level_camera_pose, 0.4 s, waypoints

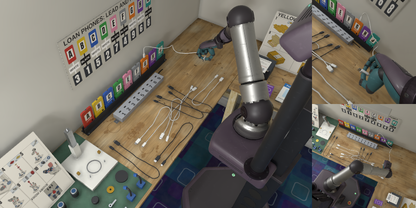R 270 1037 1210, -4 100 -8, -90 0 44, 0, tips 18 34 107, 19 52 108, 7 45 62, -10 43 56, -22 42 51. Base. Camera 1168, 0 76 65, 100 0 0
R567759552496600492410500544000t500500500i500500500m500500500r500500500l500500500 B500500500

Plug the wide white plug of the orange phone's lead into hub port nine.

R552783551495600493417500556000t501506496i502490493m500499501r500499500l501500500
